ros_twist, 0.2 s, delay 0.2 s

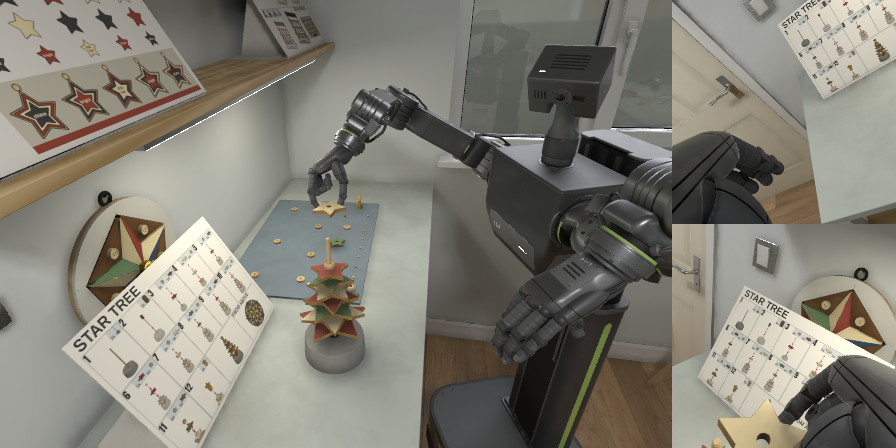R 561 43 350, 2 45 -90, 100 -7 -1, 20, tips 13 17 104, 13 61 105, 6 38 52, -8 35 47, -18 35 43. L 363 439 345, 0 0 -100, -100 0 0, 81, tips 13 10 103, 18 -89 104, 3 -90 105, -11 -90 102, -24 -88 86. Base. Camera 635 746 704, -11 -86 -49, -99 15 -5

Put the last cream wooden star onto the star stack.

right_twist: {linear: {x: 0.005, y: 0.028, z: -0.082}, angular: {x: 0.00, y: 0.00, z: 0.00}}
right_gripper: {position: 0.005}
right_thumb: {thumb_x: 0.000, thumb_y: 0.000, thumb_z: 0.000}
right_index: {index_x: 0.000, index_y: 0.000, index_z: 0.000}
right_middle: {middle_x: 0.000, middle_y: 0.000, middle_z: 0.000}
right_ring: {ring_x: 0.000, ring_y: 0.000, ring_z: 0.000}
right_little: {little_x: 0.000, little_y: 0.000, little_z: 0.000}
left_twist: {linear: {x: 0.000, y: 0.000, z: 0.000}, angular: {x: 0.00, y: 0.00, z: 0.00}}
left_gripper: {position: 0.081}
left_thumb: {thumb_x: 0.000, thumb_y: 0.000, thumb_z: 0.000}
left_index: {index_x: 0.000, index_y: 0.000, index_z: 0.000}
left_middle: {middle_x: 0.000, middle_y: 0.000, middle_z: 0.000}
left_ring: {ring_x: 0.000, ring_y: 0.000, ring_z: 0.000}
left_little: {little_x: 0.000, little_y: 0.000, little_z: 0.000}
cmd_vel: {linear: {x: 0.000, y: 0.000}, angular: {z: 0.00}}
